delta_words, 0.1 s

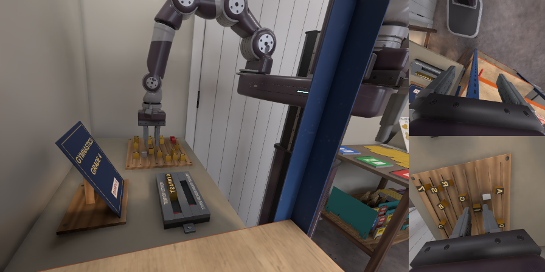R -176 259 663, 1 100 0, -94 1 -33, 28. L 261 55 322, 0 100 0, 60 0 -80, 94. Base. Camera 1166, 3 30 95, 99 -11 0

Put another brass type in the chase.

R down 12 tipaway 0 L right 0 B500500500
